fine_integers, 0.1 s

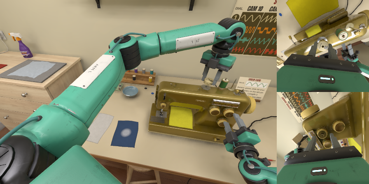R 653 -59 202, 91 42 0, -11 24 -96, 50. L 712 85 324, 0 0 -100, -19 -98 0, 38. Base. Head 36 39. Camera 126 50 658, 63 46 -63, 59 -81 0
65275,-5938,20212,-12324,10396,-6790,4981,71183,8460,32380,31237,-2998,-22,3757,0,0,0,6298,6809

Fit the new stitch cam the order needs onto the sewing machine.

65267,-5930,20212,-12321,10397,-6788,4981,71081,8737,32382,31237,-2995,-22,1986,2,-2,0,6294,6809
